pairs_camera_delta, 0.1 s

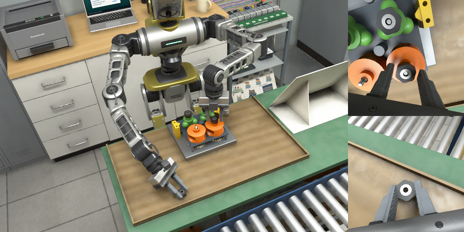R 27 273 1249, 67 72 17, -50 61 -61, 29. L 160 7 1367, 9 74 66, 99 2 -16, 41. Base. Camera 1065, -9 -74 -66

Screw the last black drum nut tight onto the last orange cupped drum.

R: position x=+1 y=-31 z=-9 rotation rx=-0.5 ry=-3.7 rz=-3.3 grip=-11 | L: position x=+1 y=-23 z=-10 rotation rx=-0.6 ry=-0.8 rz=-0.5 | base forward=+0 left=+0 turn_left=+0.0
